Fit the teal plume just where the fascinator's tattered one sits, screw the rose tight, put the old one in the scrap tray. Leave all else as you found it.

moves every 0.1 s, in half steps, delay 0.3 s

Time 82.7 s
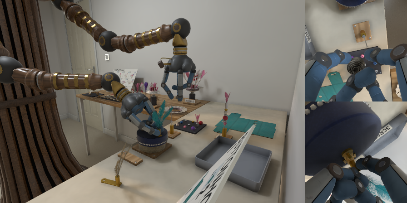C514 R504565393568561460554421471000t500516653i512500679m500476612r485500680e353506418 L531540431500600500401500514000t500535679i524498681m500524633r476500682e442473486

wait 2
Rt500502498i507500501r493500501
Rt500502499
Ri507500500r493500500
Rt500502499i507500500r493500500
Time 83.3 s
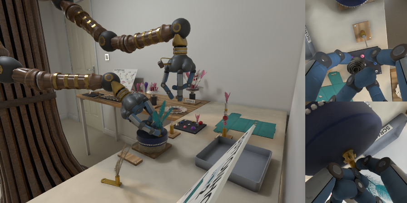C514 R504565393568561460554421471000t500517653i512501679m500476611r485500679e353506418 L531540431500600500401500514000t500535679i524498681m500524633r476500682e442473486

Rt500502500i507500500r494500500
Rt500503498i506500500r496500500
Rt500504495r499500500
Rt500504495
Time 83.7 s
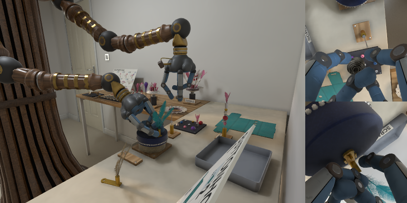C514 R504565393568562460554421471000t500516655i520501679m500476611r478500679e353506418 L531540431500600500401500514000t500535679i524498681m500524633r476500682e442473486

Rt500504495
Rt500503496
Ri501499500r499500500
hold
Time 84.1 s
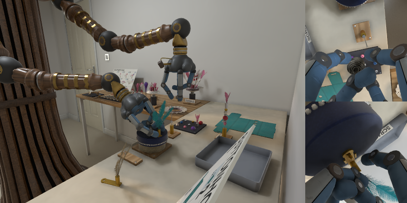C514 R504565393568561460554421471000t500516654i526501679m500476611r474500680e353506418 L531540431500600500401500514000t500535679i524498681m500524633r476500682e442473486

R494494501 L492496497
R483478508t500502498i501500500r499500499 L467488477
R470464514499500497500t500502499 L442480454
R456466517500496496500 L427492439500502500500
R447476516500488493500t500502499 L423510435
R438494512498478489500t500502499 L422528436500502500500
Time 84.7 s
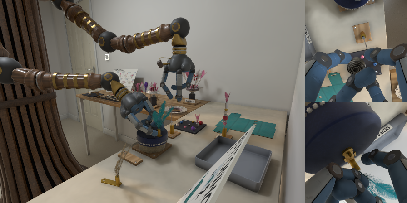C514 R503563394568562460554421471000t500517652i527500679m500476611r474500679e351506419 L528539429500600500401500514000t500535679i524498681m500524633r476500682e440474486

R432512514495472485500t500502500 L429536441
R433524512496470483500t500503498 L438544449
R440528512497468482500t500504495 L450546456500502500500
R454528509498472485500 L464540470
